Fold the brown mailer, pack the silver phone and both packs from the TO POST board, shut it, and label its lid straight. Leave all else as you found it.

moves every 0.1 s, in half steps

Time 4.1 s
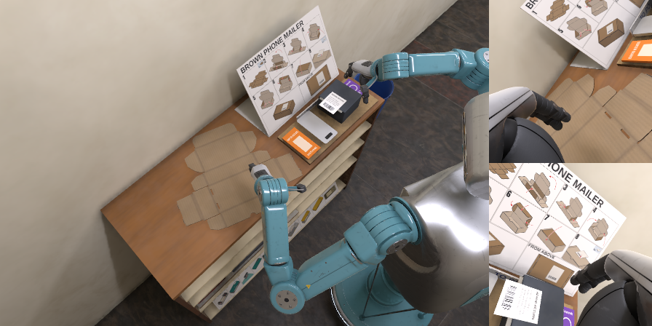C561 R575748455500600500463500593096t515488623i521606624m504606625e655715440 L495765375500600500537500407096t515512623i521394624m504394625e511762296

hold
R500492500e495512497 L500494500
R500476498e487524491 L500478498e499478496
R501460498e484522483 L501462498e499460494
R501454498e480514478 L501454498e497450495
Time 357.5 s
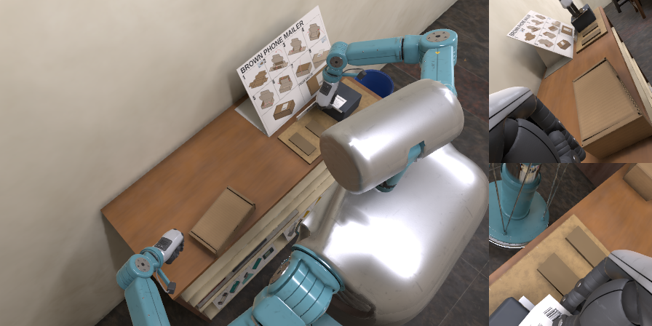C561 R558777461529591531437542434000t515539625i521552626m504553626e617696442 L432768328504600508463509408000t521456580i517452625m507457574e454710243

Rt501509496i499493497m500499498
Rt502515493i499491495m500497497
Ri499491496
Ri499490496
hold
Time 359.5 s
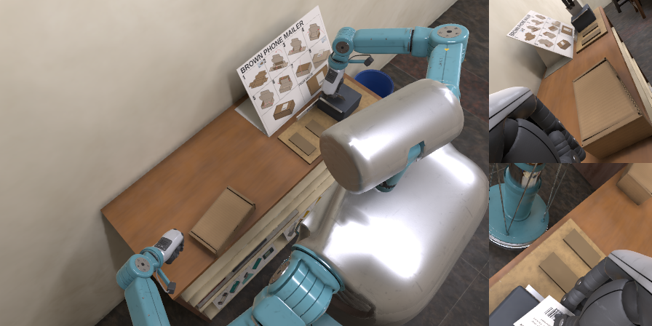C561 R561765465529591531437542434000t515541623i521551625m504553624e621691441 L432769328504600508463509408000t521456580i517452625m507457574e454710243

R506460506
R504470505
R501486503
R500496500
hold
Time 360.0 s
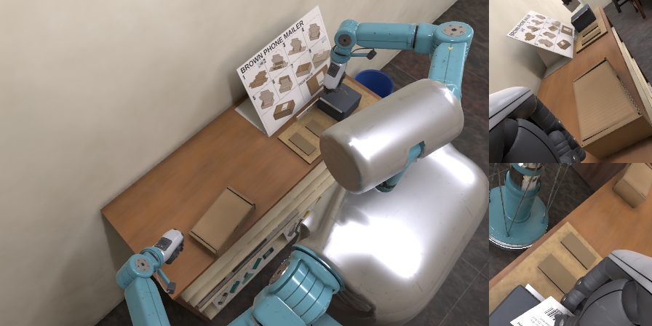C561 R562760466529591530437542434000t514541623i521551625m504553624e623689440 L432769328504600508463509408000t521456580i517452625m507457574e454710243

hold
hold
R471500467501490498500 L505506515505508491500
R442500432503480499500 L511512529509518480500
R428500417503474499500e459512515 L511516537512522475500
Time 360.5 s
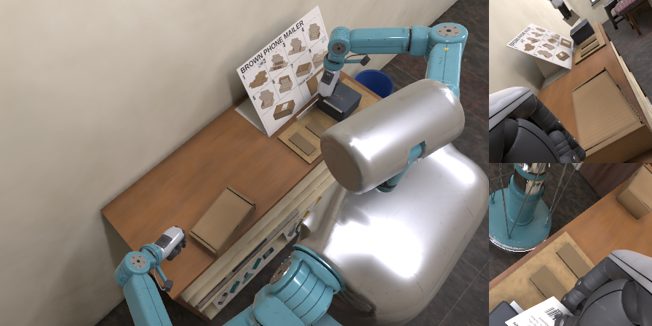C561 R554760457527590534444543429000t514541623i521551625m504553624e620691441 L434770332514598512456517412000t521456580i517452625m507457574e453714247

R430500418503474499500 L513516538513522473500
R430500418503474499500 L515516539512522475500
R430502418501476498500 L514514536513520478500
R430500418500476500500t503513496 L508508523508512486500
R430500418502474501500 L502502508
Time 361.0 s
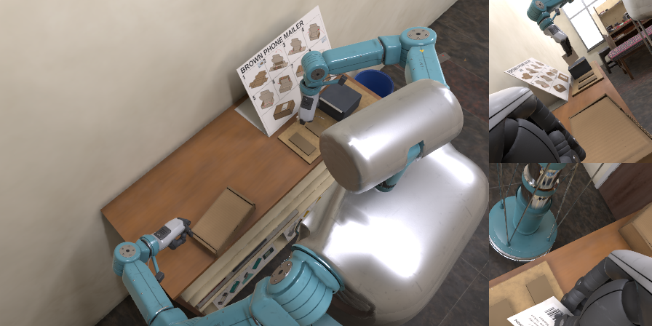C561 R535760435518589541462545419000t514541624i521551625m504553624e604697445 L438773340534592518448534422000t521456580i517452625m507457574e452724263

R433500417503474499500
R433500417503474499500e406518499 L501500498500500500500
R430500418502474501500
R430500418502476501500
R432500419501476498500
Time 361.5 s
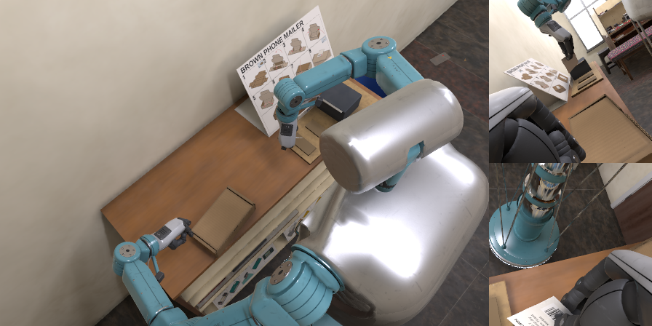C561 R516760414509588547482548414000t514542624i521551625m504554624e579702444 L438773340534592518448534422000t521456580i517452625m507457574e452724263

R432500419503474499500
R430500418503474499500
R432500419503474499500
R432500419502474501500
R433500420502474501500
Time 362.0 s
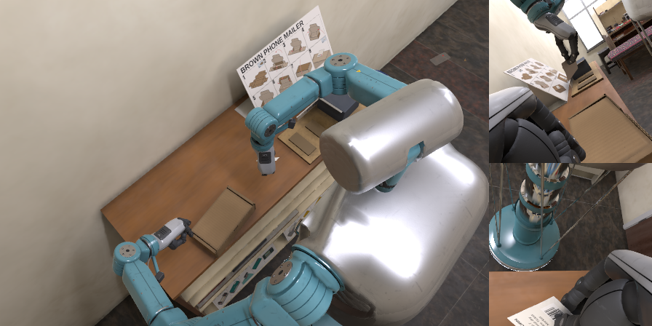C561 R497760392498587550504550413000t514542624i521551625m504554624e553705433 L438773340534592518448534422000t521456580i517452625m507457574e452724263

R443504430503470502500
R454508441503466502500
R459512446503462502500
R461512447504462505500
R459512446504462505500
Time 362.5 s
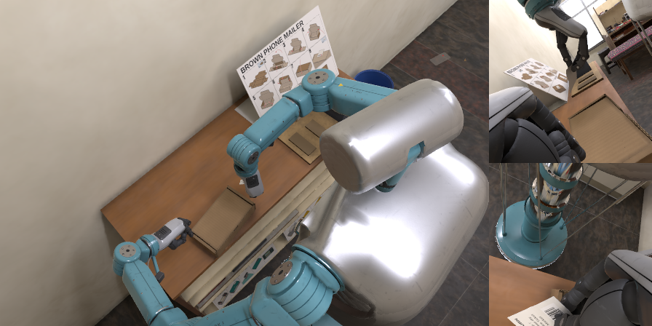C561 R484762377480585550530553421000t514542624i521551625m504554624e536706419 L438773340534592518448534422000t521456580i517452625m507457574e452724263

R459512446505462503500
R459512446505462503500t504513495i499489495
R461510447504462505500e464490447
R460510449504462505500
R458510448505462503500e472502440
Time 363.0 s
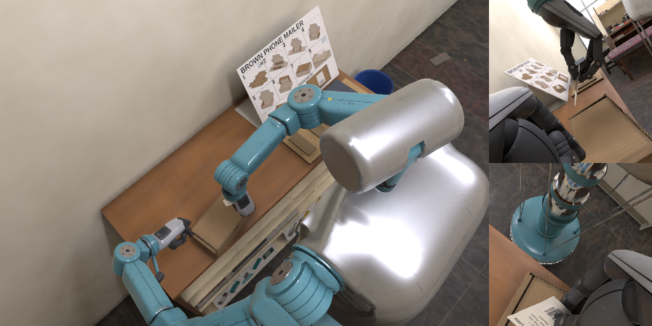C561 R473765363462582543553558438000t515542624i522551625m504554624e526704405 L438773340534592518448534422000t521456580i517452625m507457574e452724264

R458512448505462503500e477514436
R464510451505466503500e483508442
R477506468502478504500
hold
hold
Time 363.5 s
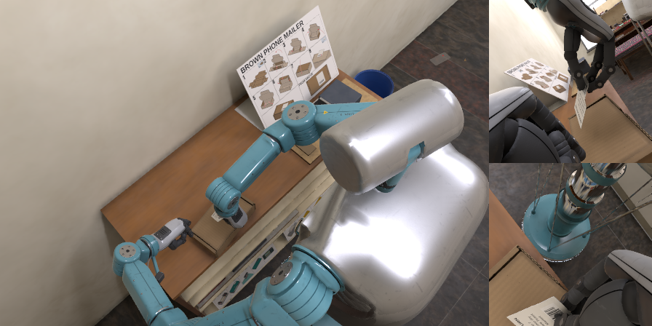C561 R466767354452580537564560452000t515542624i522551625m504554624e522706393 L438773340534592518448534422000t521456580i517452625m507457574e452724263

L499500502
hold
R498506503498498503500
R496514507493496508500
R494520510489494512500
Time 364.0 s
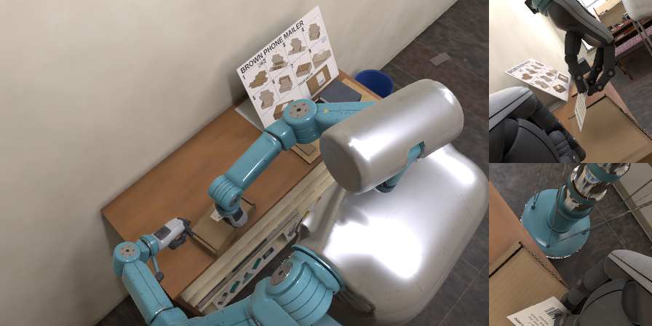C561 R465769355448579533562561451000t515542624i522551625m504554624e523707395 L438773340534592518448534422000t521456580i517452625m507457574e452724264

R492522509488494514500
R492522509489494515500
R494524510489494515500
R495518509491496511500
hold
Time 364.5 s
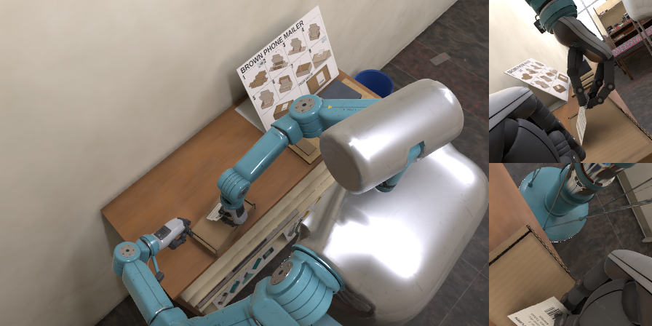C561 R463774357438575524557563448000t515542624i522551625m504554624e528711402 L438773340534592518448534422000t521456580i517452625m507457574e452724264

hold
hold
hold
R500506500 L515504522
R500512500 L528508544
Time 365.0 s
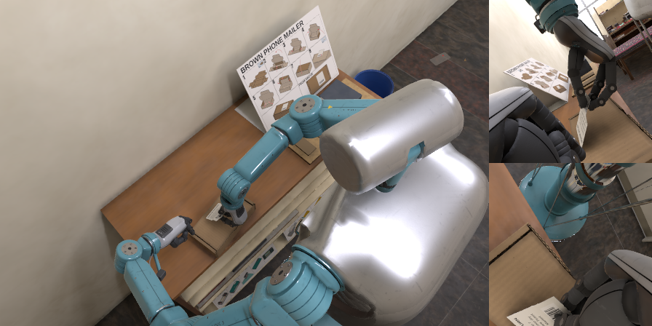C561 R463775357438575523557563448000t515542624i522551625m504554624e528712402 L440774343534592518448534422000t521456580i517452625m507457574e452724264

R501514498 L534508552
R504514498e506516494 L534508550
R507514495e510522494 L532508544
R508514493e510522494 L528508539
R508514493 L527510537
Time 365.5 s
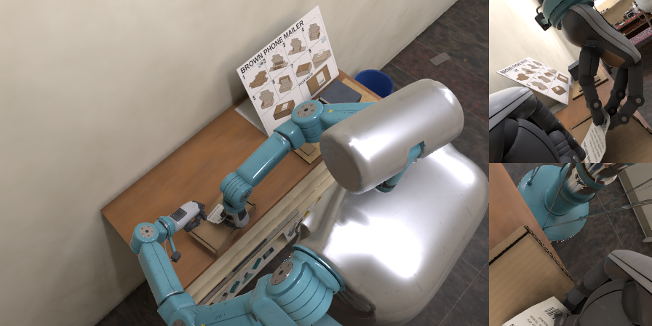C561 R464779356438575523557563448000t515542624i522551625m504554624e530716401 L448776355534592518448534422000t521456580i517452625m507457574e454728271

R507518495 L527510537
R506518497 L526508536
R505518496 L525508533
R504516498 L516506521
R504516498 L507502508
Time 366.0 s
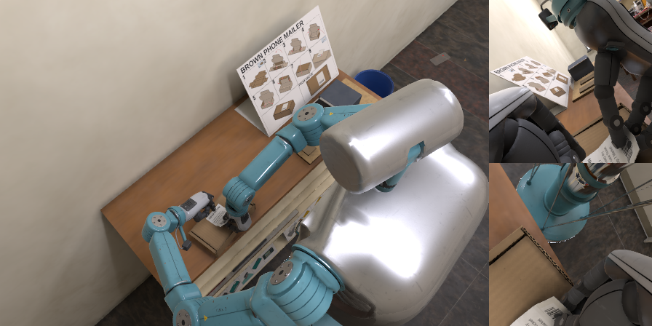C561 R466783355438575523557563448000t515542624i522551625m504554624e531718400 L454778363534592518448534422000t521456580i517452625m507457574e455731276

hold
R501504498
hold
hold
hold
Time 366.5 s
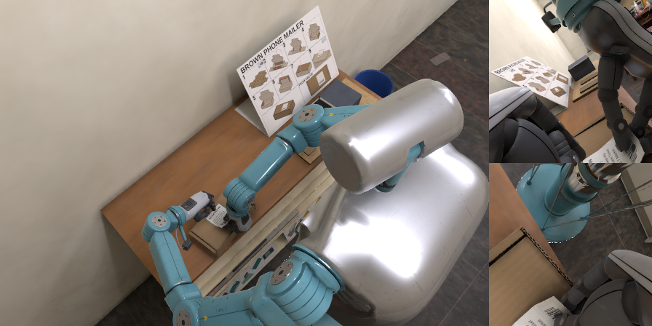C561 R466784355438575524557563448000t515542624i522551625m504554624e531719399 L454778363534592518448534422000t521456580i517452625m507457574e455731276

L501510498
L505522496
Rt505513495 L507528495
L505528496
L504520498
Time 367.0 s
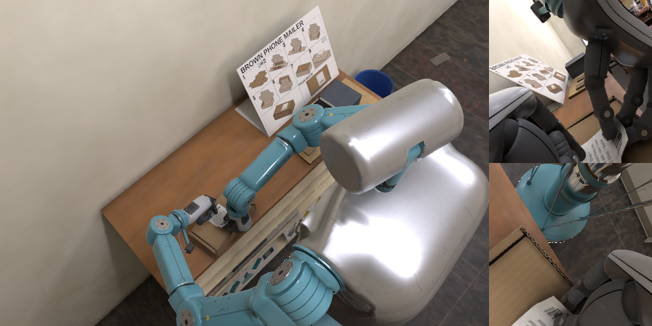C561 R466784355438575523557563448000t515542624i522551625m504554624e531719399 L455783362534592518448534422000t521456580i517452625m507457574e457733276

L501514498
L500512500
L500510500
L500510500
L500510500
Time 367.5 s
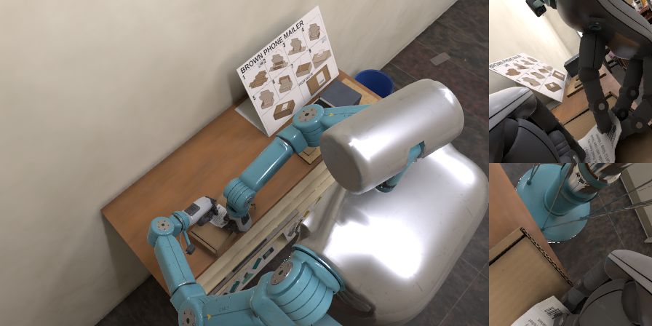C561 R466784355438575523557564448000t515542624i522551625m504554624e531719399 L455785362534592518448535422000t521456580i517453624m507457574e458734277

L500510500
hold
hold
R496498502t502506498i499494498m500498499
R495496504t500501500i500499500m500499500
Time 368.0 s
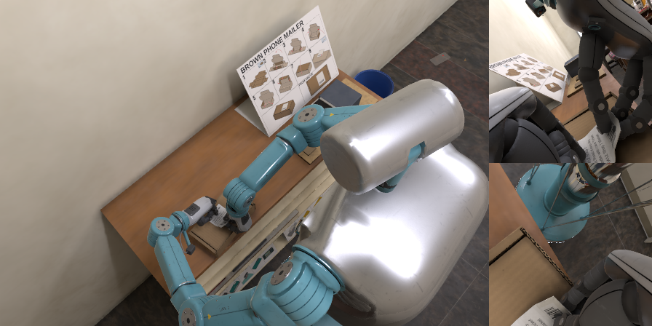C561 R466784355438575523557563448000t515541624i522551625m504554625e531719399 L455785362534592518448535422000t521456580i517453624m507457574e458734277

R495494504t500499500i500501500m500501500
Ri500500499
R499498502i500501500
R499496502i500499500
R502496501t500495500i500506500m500506500
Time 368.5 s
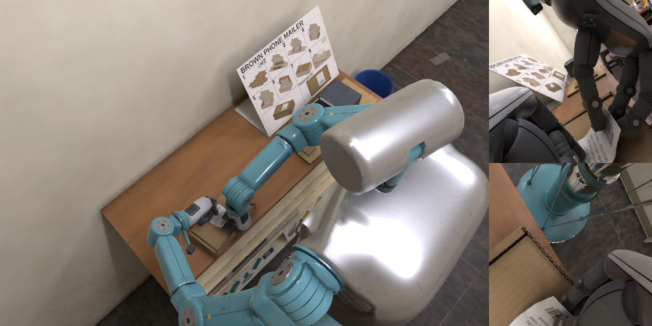C561 R466783355438575523557564448000t515539624i522553626m504555625e531718400 L455785362534592518448535422000t521456580i517453624m507457574e458734277

R503496499t500488500i500514499m500511500
Ri500516499
Rt500494500i499514499m500506500
Rm500502500
Ri499501500
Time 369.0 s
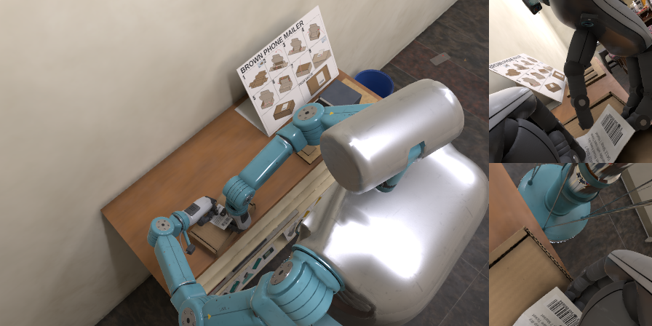C561 R466782356438575524557564448025t515529624i521571624m504566625e531718400 L455785362534592518448535422000t521456580i517452624m507457574e458734277

Ri500495501m500502500
R499498497
R496498500i500496501m500500501
R494498503i500498500m500498500
hold
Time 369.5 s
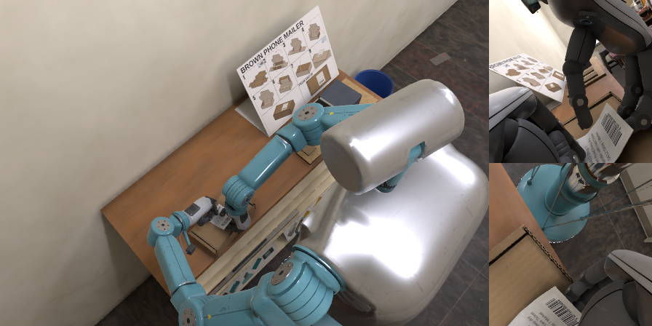C561 R465782356438575523557563448022t515529624i521565625m504566625e531718400 L455785362534592518448535422000t521456580i517452624m507457574e458734277

R499500502m500498500
hold
hold
hold
R500500500
R503500499
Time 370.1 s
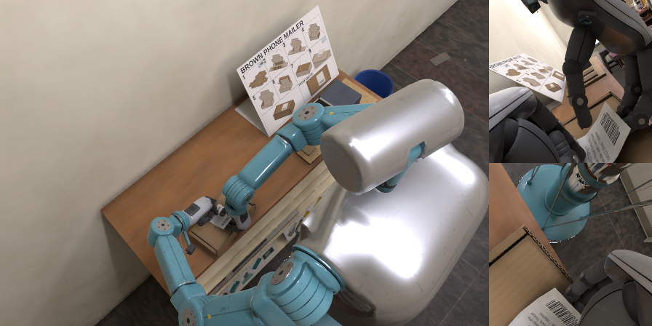C561 R465782356438575523557563448021t515529624i521565625m504565626e531718400 L455785362534592518448535422000t521456580i517452624m507457574e458734277

R504500498
R505502496
hold
hold
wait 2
R501500498 Li500500499
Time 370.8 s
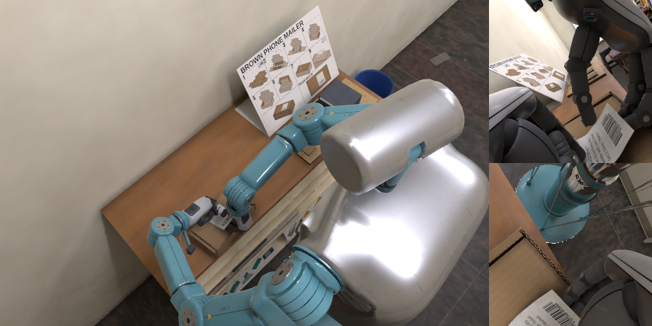C561 R466782355438575523557563448021t515529624i521565625m504565626e531718400 L455785362534592518448535422000t521456580i517452624m507457574e458734277

R506500494
R509500492 Li500499500
R511500493e508512498 Li499496501
R511500493e511518497 Li500503499
R508500493e509516496 Li501504499
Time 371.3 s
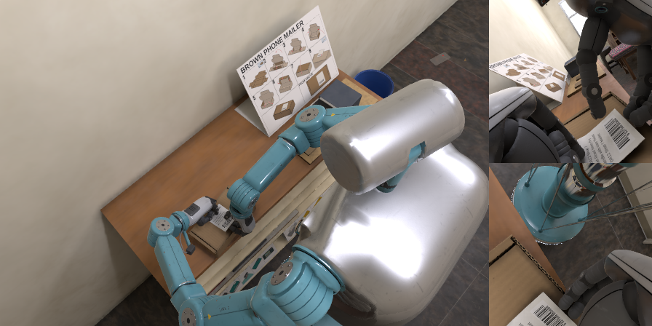C561 R469782353438575523557563448021t515529624i521565625m504565626e532720400 L455785362534592518448535422000t521456580i517451624m507457574e458734277

R505500496e505510499 Li501506498
Li500502499
Li500504499
Li501504499
Li501506497
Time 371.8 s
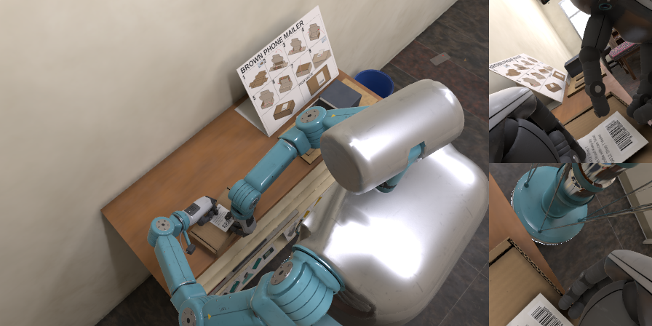C561 R469782352438575523557564448021t515529624i521565625m504565626e533722400 L455785362534592518448535422000t521456580i518453624m507457574e458734277

Li502509496
R500498500t500497500i500504500m500503500 Li502510495
R504484498t500491500i500509500m500509500 L499512495i501509496
R509468501t500491500i500509500m500509500
R525452524 Li501508496
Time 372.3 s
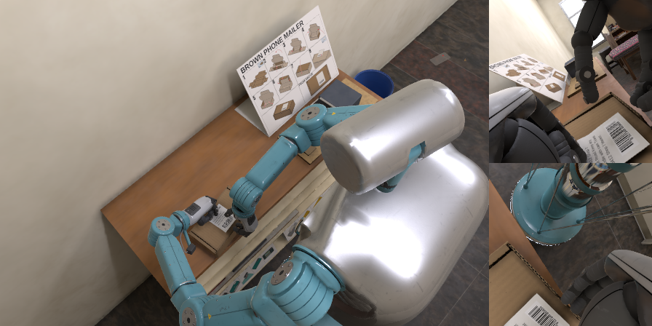C561 R471777353438575523557563448038t515521624i521573625m504573626e533721401 L455785362534592519448535422000t521456580i518456623m507457574e458734277

R538444550t500499500i500501500m500501500 Li502509496
R540452558496506495500t500495500i500505500m500505499 Li502510495
R533466551492514491500t500489500i500510500m500510499
R523482541486522488500m500510500
R515492534484528484500
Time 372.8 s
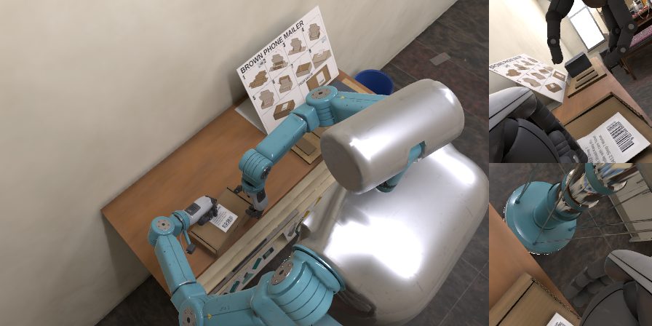C561 R481767366446580524554556437058t515510624i521583625m504584625e540718415 L455785362534592519448535422000t521456580i519460621m507457574e458734278

R514496531482530483500
R514496531484528484500
R515496534484528484500
R513496533482530483500
R513496533481530484500
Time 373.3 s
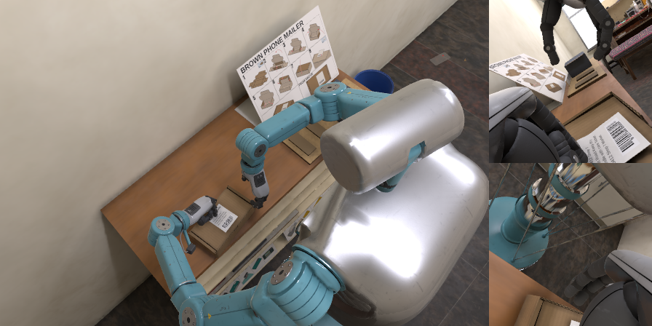C561 R486766374465591522541536416060t515509624i521584625m504585625e546720420 L455785362534592519448535422000t521456580i519460621m507457574e458734278

R515496534483528486500 L499510495i501506497
R515496534484528484500 L499508495
R513496533482528483500 L499504495
R515496534482530483500 L500498496
R515496534483530485500 L501494498
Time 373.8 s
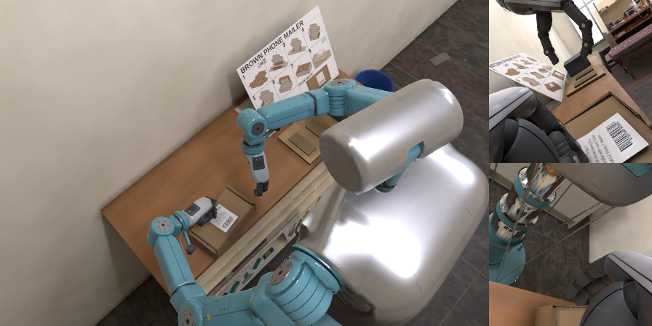C561 R490765383484598514521517404060t515509624i521584625m504585625e553721425 L455785362534592518448534422000t521456580i519464619m507457574e458734277

R517496535483528485500 L500492500i500499501
R517498535482528483500 L500490500i499495503
R517498535482528483500 Li499494503
R516498532483526485500 Li499496502
R510498519491518492500 Li499497501
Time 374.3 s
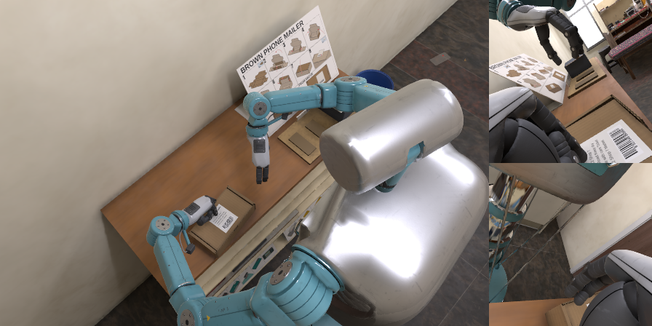C561 R495765391499600500497500400060t515509624i521584625m504585625e561722428 L455784362534592518448534422000t521456580i518455623m507457574e457733276

R503500506
hold
Li500498501
hold
L502498504i500498501
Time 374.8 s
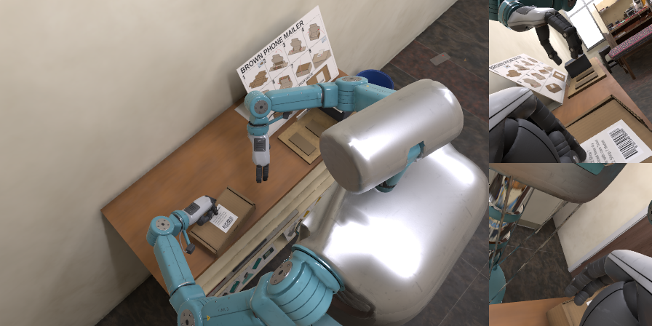C561 R496765391500600500496500400060t515509624i521584625m504585625e562722429 L455784362534592518448534422000t521456580i518453624m507457574e457733276

L506496510
L509498517
L512504519e498498511
L510512515
L505518507
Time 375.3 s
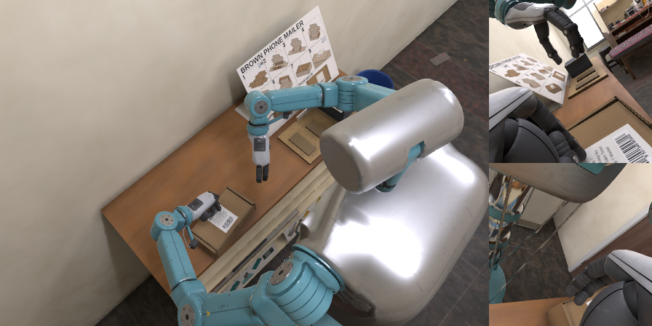C561 R495765391499600500496500400060t515509624i521584625m504585625e562722429 L457785365534592518448534422000t521456580i518453624m507457574e457733279

L502518501
hold
L499504497
L501494498i499498500
L493488492
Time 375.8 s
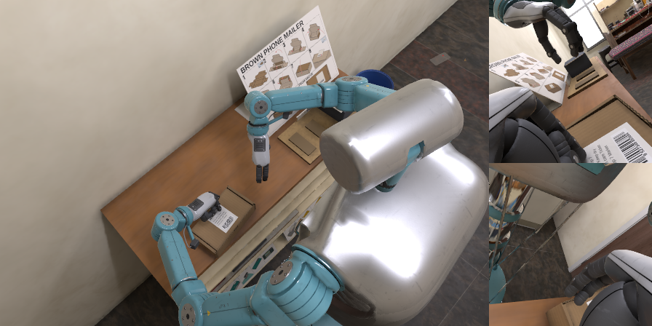C561 R495765391500600500496500400060t515509624i521584625m504585625e562722429 L457785365534592518448534422000t521456580i518454624m507457574e458734279

L483484478
L477490468i500498501
L474502464i500498501
L478514474
L489520487
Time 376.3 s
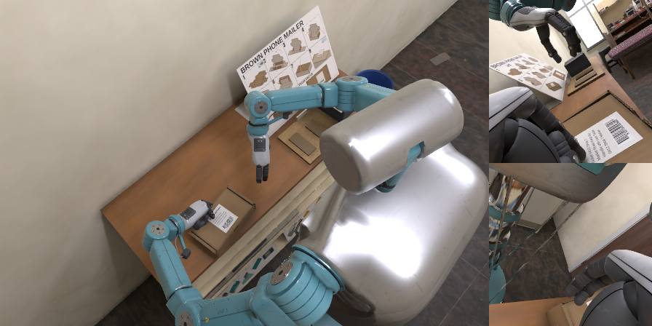C561 R495765391499600500496500400060t515509624i521584625m504585625e562722429 L452785358534592518448534422000t521456580i518452625m507457574e457732275

L498516496
hold
L500504500
L502494501
L509488501i499500500
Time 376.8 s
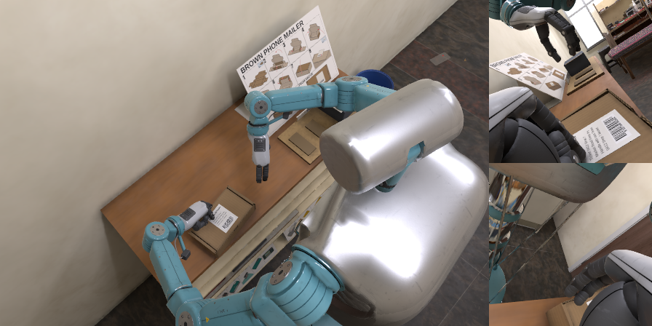C561 R495765391500600500496500400060t515509624i521584625m504585625e562722429 L452785358534592518448534422000t521456580i517452625m507457574e457732275

L523486500
L535494499
L539504500
L530512501
L514518499
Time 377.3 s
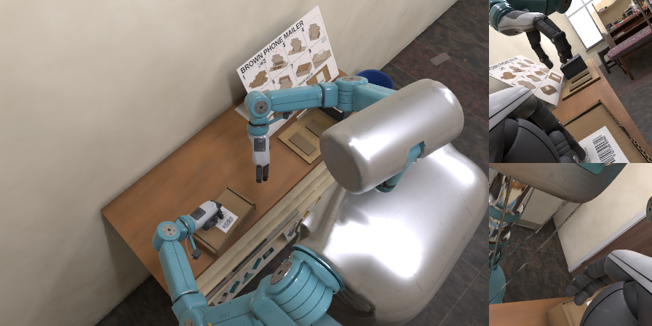C561 R495765391499600500496500400060t515509624i521584625m504585625e562722429 L460785358534592518448534422000t521456580i517452625m507457574e459734271

L504516500
hold
L501504498
L500494500
L502488492
